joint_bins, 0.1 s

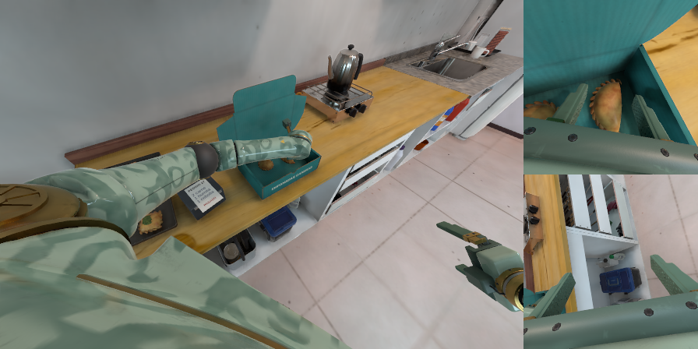R joints 12 73 -31 126 45 -50 -67, 453 -318 107, 71 20 -68, -38 -70 -61, 110. L joints 61 19 -71 67 40 -90 -69, 654 204 55, 62 35 -70, 51 -86 2, 65. Torso joints 419. Base. Head 28 50. Camera 109 36 552, 57 30 -77, 47 -88 0

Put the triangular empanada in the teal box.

128 128 128 128 128 128 128 255 129 133 134 141 137 113 130 152 128 128 128 128 128 128
